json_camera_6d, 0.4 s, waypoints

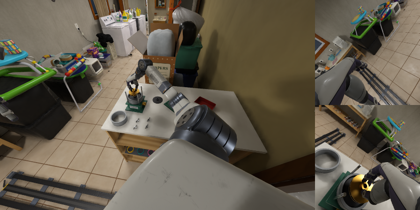R -180 -118 792, 0 70 72, -98 -16 15, 14, tips 14 31 124, 25 60 126, 7 59 125, -10 42 57, -22 41 51. L -487 17 339, 0 70 72, 85 37 -37, 96, tips 15 12 123, 21 -106 124, 4 -106 125, -13 -107 122, -28 -104 102. Base. Head -58 46. Camera 659, 0 -70 -72
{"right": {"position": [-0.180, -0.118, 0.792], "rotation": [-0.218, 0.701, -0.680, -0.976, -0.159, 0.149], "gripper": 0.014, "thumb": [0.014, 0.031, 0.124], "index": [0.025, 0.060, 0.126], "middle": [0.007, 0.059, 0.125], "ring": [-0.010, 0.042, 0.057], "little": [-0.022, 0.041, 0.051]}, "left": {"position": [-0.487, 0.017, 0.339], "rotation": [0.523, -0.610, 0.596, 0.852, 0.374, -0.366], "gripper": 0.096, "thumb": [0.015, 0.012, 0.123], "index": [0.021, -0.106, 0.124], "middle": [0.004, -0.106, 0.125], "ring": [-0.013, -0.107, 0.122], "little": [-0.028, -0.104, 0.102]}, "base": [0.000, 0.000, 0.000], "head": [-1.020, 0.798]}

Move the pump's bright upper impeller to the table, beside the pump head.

{"right": {"position": [-0.174, -0.151, 0.753], "rotation": [-0.214, 0.701, -0.681, -0.977, -0.160, 0.143], "gripper": 0.000, "thumb": [0.019, 0.061, 0.111], "index": [0.020, 0.041, 0.119], "middle": [0.005, 0.046, 0.119], "ring": [-0.010, 0.042, 0.056], "little": [-0.021, 0.041, 0.052]}, "left": {"position": [-0.486, 0.018, 0.338], "rotation": [0.523, -0.611, 0.595, 0.852, 0.375, -0.365], "gripper": 0.096, "thumb": [0.015, 0.012, 0.123], "index": [0.021, -0.106, 0.124], "middle": [0.004, -0.106, 0.125], "ring": [-0.013, -0.107, 0.122], "little": [-0.028, -0.104, 0.102]}, "base": [0.000, 0.000, 0.000], "head": [-1.019, 0.797]}
